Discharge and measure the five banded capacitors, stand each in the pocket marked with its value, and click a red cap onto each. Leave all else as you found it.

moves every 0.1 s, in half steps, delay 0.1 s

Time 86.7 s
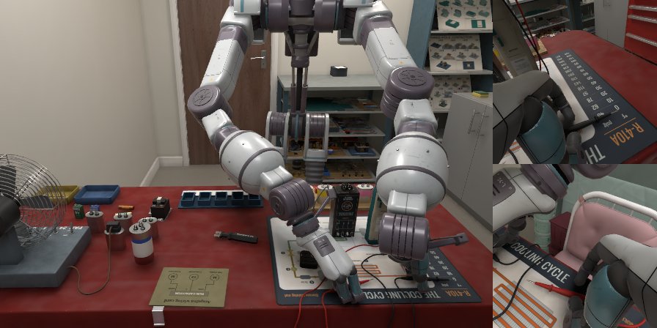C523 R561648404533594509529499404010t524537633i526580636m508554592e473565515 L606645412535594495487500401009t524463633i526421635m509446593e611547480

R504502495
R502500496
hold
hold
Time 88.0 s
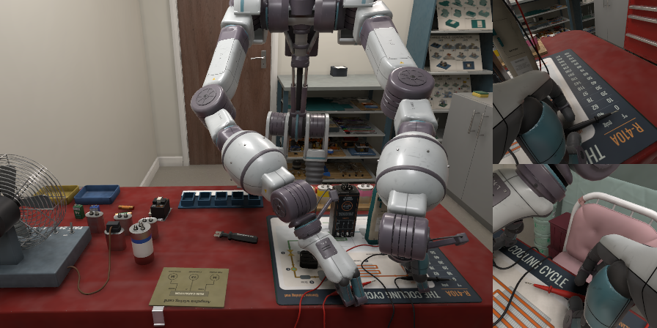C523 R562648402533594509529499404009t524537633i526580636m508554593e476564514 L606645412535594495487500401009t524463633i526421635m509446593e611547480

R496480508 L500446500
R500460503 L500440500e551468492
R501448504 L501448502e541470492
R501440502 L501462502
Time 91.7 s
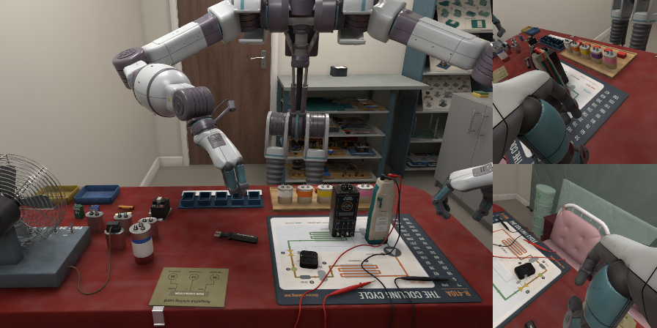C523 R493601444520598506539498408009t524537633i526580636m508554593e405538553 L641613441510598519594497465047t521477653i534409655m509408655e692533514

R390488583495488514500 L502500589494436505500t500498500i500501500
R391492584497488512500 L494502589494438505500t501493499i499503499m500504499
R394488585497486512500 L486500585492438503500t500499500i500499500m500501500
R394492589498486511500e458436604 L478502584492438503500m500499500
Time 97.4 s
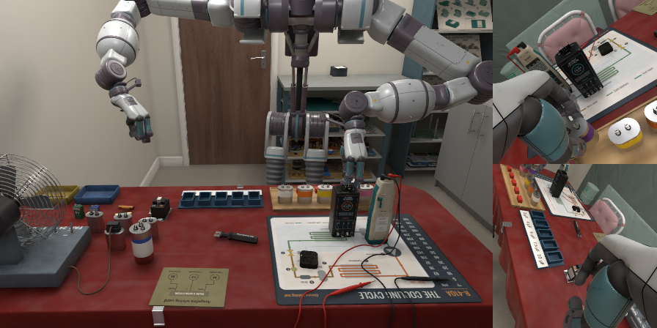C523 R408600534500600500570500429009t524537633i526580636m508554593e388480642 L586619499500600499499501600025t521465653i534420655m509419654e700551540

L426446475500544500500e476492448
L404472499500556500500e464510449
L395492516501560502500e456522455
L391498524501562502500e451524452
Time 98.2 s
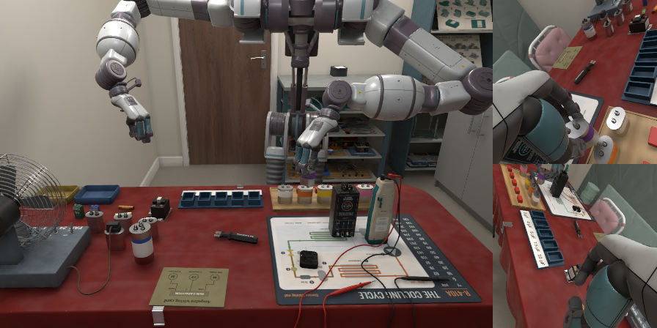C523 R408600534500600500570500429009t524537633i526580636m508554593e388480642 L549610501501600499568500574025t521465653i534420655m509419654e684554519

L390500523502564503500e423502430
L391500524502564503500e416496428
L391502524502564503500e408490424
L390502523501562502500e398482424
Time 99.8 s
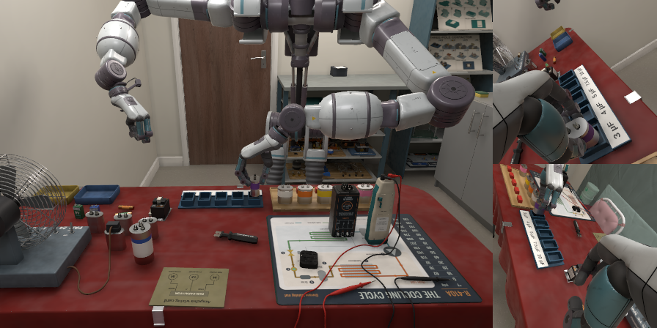C523 R408600534500600500570500429009t524537633i526580636m508554593e388481643 L509624509500600500600500502025t521465653i534420655m509419654e647556494

L497512500503490500500
L498512501500494500500
L500512500
L500512500
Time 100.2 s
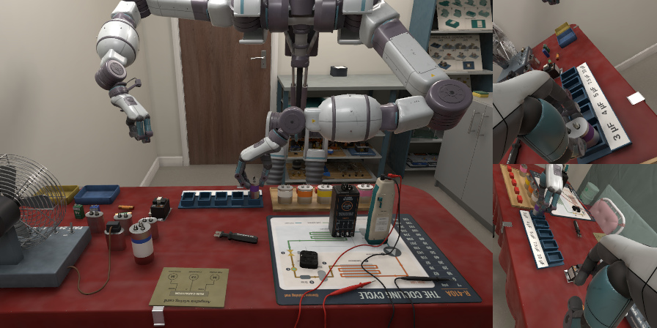C523 R408600534500600500570500429009t524537633i526580636m508554593e388481643 L508626509499600501600501507025t521465653i534420655m509419654e647559496

L500512500
L500512500
L500512500
L500512500
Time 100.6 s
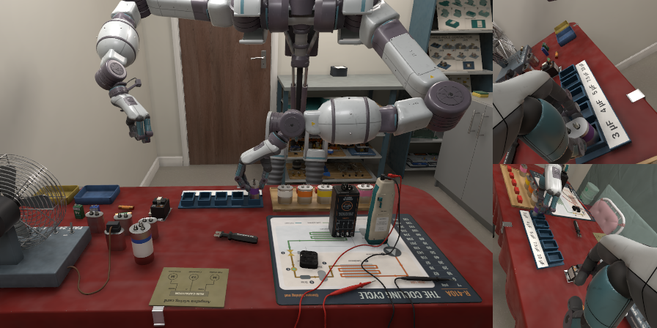C523 R408600534500600500570500429009t524537633i526580636m508554593e388481643 L508629509499600501600500507025t521465653i534420655m509419654e647560497

L500512500
L500510500
L500510500
L500512500
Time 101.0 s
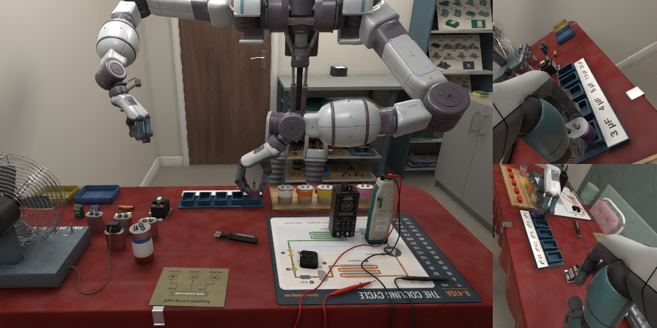C523 R408600534500600500570500429009t524537633i526580636m508554593e388481643 L508631509499600501600501507025t521465653i534420655m509419654e647561498

L500500500
hold
hold
hold
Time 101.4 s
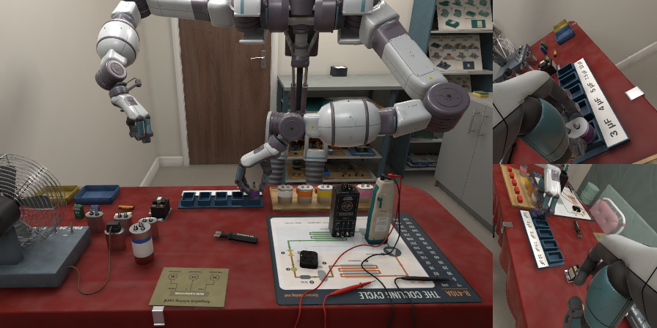C523 R408600534500600500570500429009t524537633i526580636m508554593e388481643 L508631509499600501600501507025t521465653i534420655m509420654e647561498

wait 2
L500500500t503476493i498513496m499510496
L500498500t501493498i499504499m500503499
Lt500501500i500499500m500499500
L500492500
L500474500i500499500m500499500
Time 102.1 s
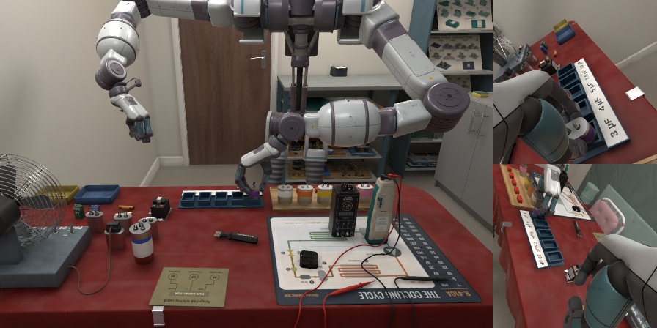C523 R408600534500600500570500429009t524537633i526580636m508554593e388481643 L508631509499600501600501507028t521467653i534418655m509418654e647561498

L502452499500498500500t501500500
L509438498500484500500t500502500i500497500m500497500
L519442498502468499500t500503500
L530464500502452499500t500502500m500498500
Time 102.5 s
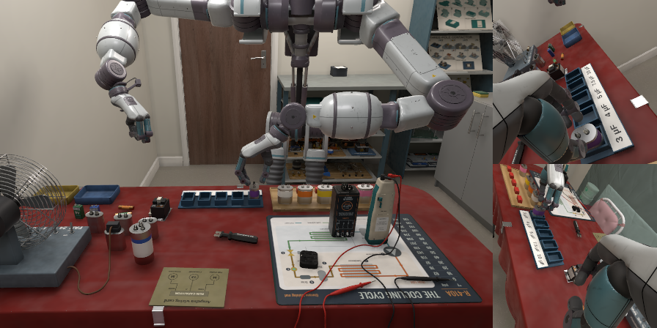C523 R408600534500600500570500429009t524537633i526580636m508554593e388481643 L509621509499600501599501514032t522468653i534416655m509416654e648559497

L536486498499442498500e529542548
L540500500499436498500e524550555
L540500497499436498500
L540502497499436498500
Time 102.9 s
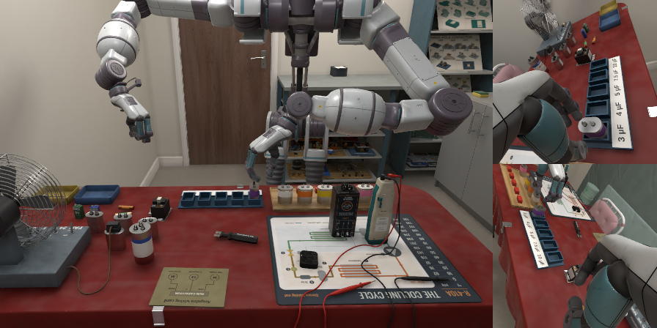C523 R408600534500600500570500429009t524537633i526580636m508554593e388481643 L516618508499600501588500547034t521470653i534415655m509415654e654566506

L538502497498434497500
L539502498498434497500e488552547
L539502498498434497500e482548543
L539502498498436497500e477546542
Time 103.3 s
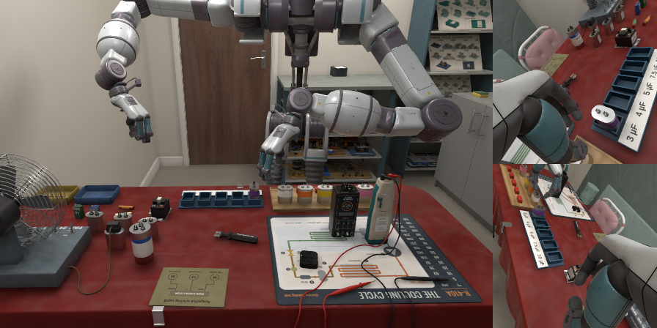C523 R408600534500600500570500429009t524537633i526580636m508554593e388481643 L525618507499600501554500584034t521470653i534415655m509415654e655577517

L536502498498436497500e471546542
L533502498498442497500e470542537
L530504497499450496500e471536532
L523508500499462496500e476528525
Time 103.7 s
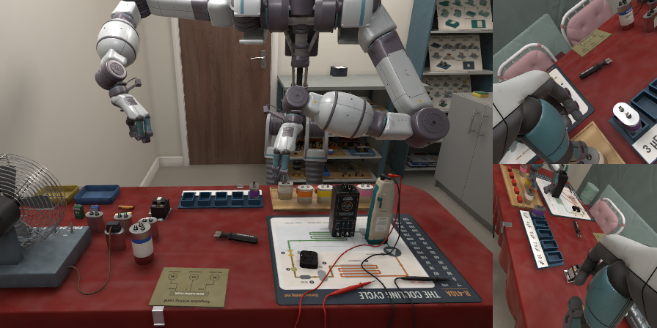C523 R408600534500600500570500429009t524537633i526580636m508554593e388481643 L532618507498600501515500599034t521470653i534415655m509415654e651585525

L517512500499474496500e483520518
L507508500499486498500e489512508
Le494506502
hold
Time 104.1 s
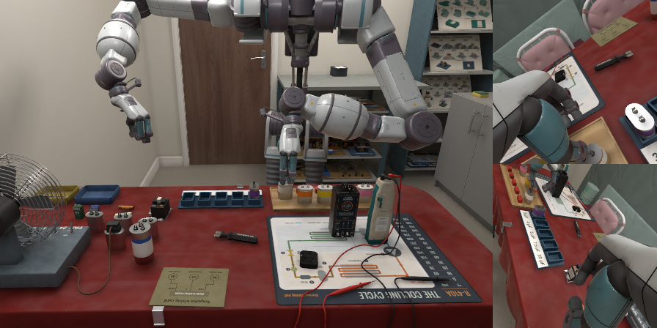C523 R408600534500600500570500429009t524537633i526580636m508554593e388481643 L535619507499600500499500600034t521470653i534415655m509415654e648589529

hold
hold
L506504521499498498500t500503500i500497499m500497500
L507510540500496500500t500505500i500495499m500495500
L508532544500496500500t500504500i500496500
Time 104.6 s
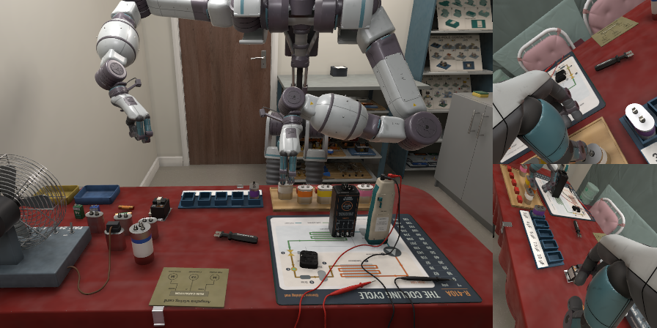C523 R408600534500600500570500429009t524537633i526580636m508554593e388481643 L535619508500600500498500600035t521470653i534414655m509414654e648590529

L506550531e509508526
L505556516e512504519
L501544504e508502511
L500526500e503502508
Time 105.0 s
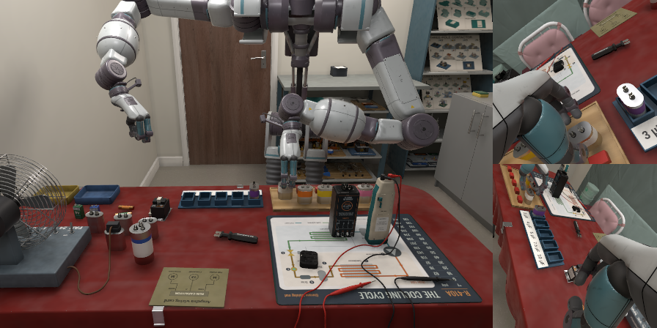C523 R408600535500600500570500429009t524537633i526580636m508554593e388481643 L537627514500600500497500600043t521474653i534410655m509410654e649592535

hold
hold
hold
hold
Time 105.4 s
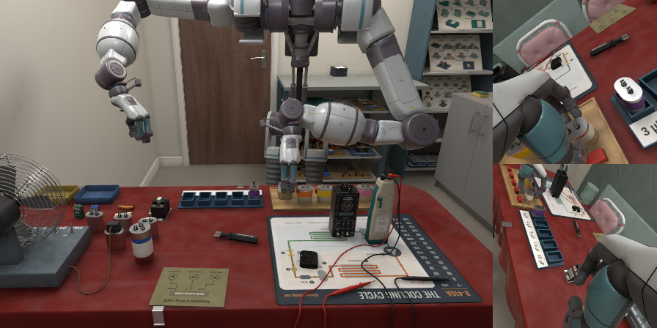C523 R408600534500600500570500429009t524537633i526580636m508554593e388481643 L537631514500600500497500600043t521474653i534410655m509410654e650592536

Lt500496500i500504500m500503500
Lt500494500i500505500m500504500
Li500505500m500504500
Lt500496500i500505500m500504500
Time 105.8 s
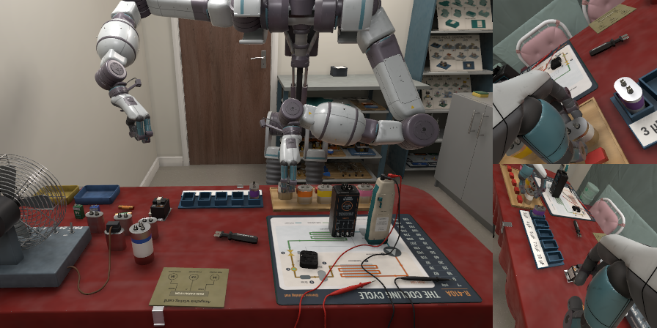C523 R408600534500600500570500429009t524537633i526580636m508554593e388481643 L537631514500600500497500600035t521470653i534414655m509413654e650592536

Lt500496500i500505500m500504500
Li500506500m500504500
Lt500501500i499500500m500504500
Lm500505500
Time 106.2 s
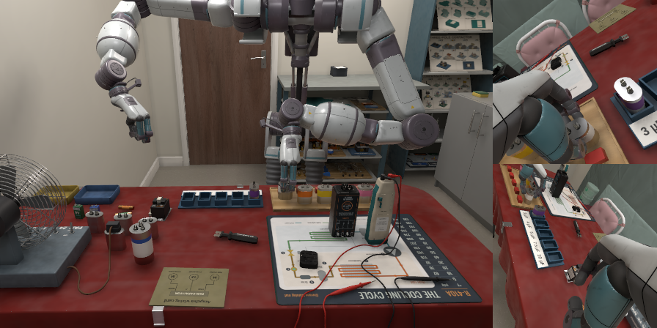C523 R408600534500600500570500429009t524537633i526580636m508554593e388481643 L537631514500600500497500600029t521467653i534418655m509417654e650592536

Lt501493498i499506498m500502499
Lt502478494i499513497m500507497
Lt502473492i499514496m500509496
hold
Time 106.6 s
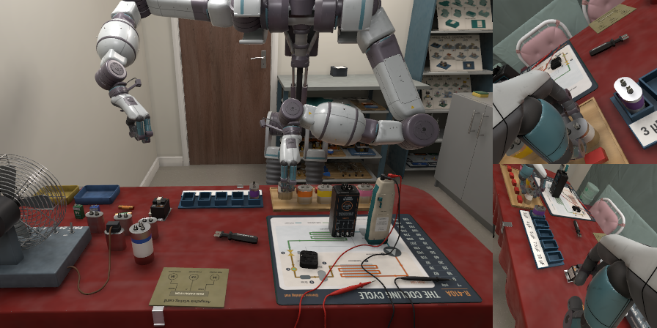C523 R408600534500600500570500429009t524537633i526580636m508554593e388481643 L537631514500600500497500600026t521466653i534420655m509419654e650592536

L500488500i498513496m499510496
L500466500t503475492
L499438498t504473492i498515496m499511496e486494481
L497412500502502499500t504472491m499512495e477492470
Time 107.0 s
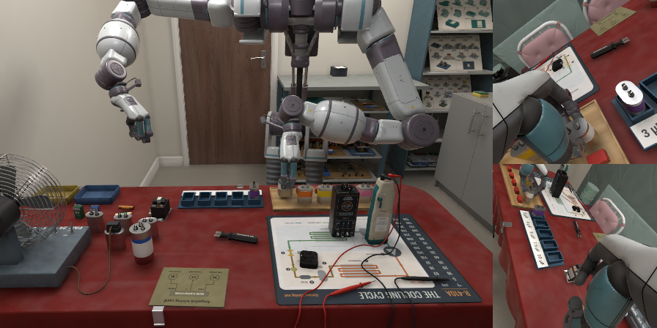C523 R408600534500600500570500429009t524537633i526580636m508554593e388481643 L537626514499600500497500600025t521465653i534420655m509419654e650592535

L485410496502514499500t504469490i498517495m499513495e476486458
L466432495500536500500t505466488i497518494m499515494e483476448
L450462493500554500500e494466442
L444484492500562500500e504460445
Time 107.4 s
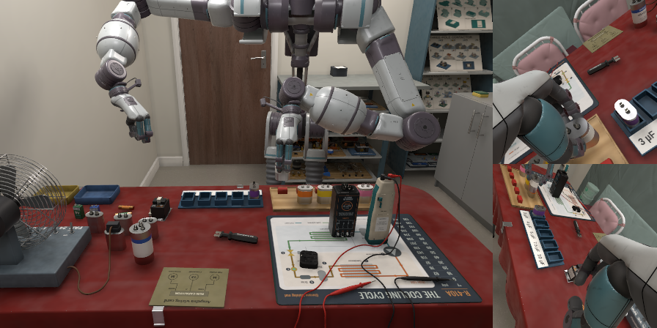C523 R408600534500600500570500429009t524537633i526580636m508554593e388481643 L533612514499600500508500600025t521465653i534420655m509419654e646589528

L443496490500562500500e507458450
L444500492501562502500e508458451
L444500492501562502500e507456450
L444500492502562503500e502454449
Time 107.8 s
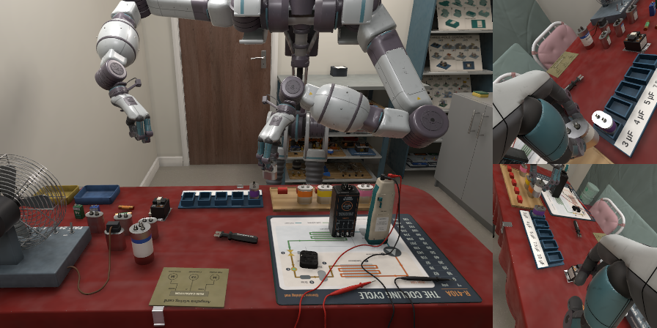C523 R408600534500600500570500429009t524537633i526580636m508554593e388481643 L521610513501600500553500585025t521465653i533420655m508419654e646581517

L443500490502562503500
L443500490502562503500
L443500490502562503500
L443500490502562503500
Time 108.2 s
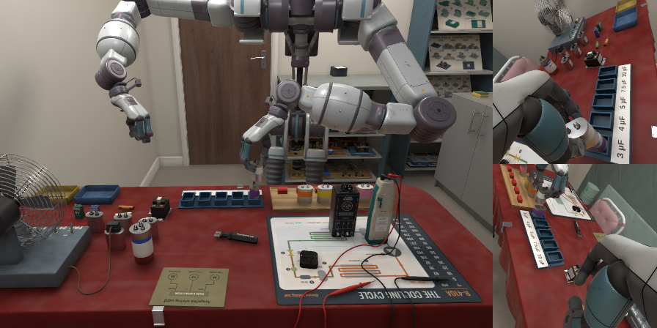C523 R408600534500600500570500429009t524537633i526580636m508554593e388481643 L509610511501600499584499555025t521465653i533420655m508419654e644573506

L444502489502562503500
L444504489501562502500e460442440
L451522492501552502500e460456453
L465552494502538503500
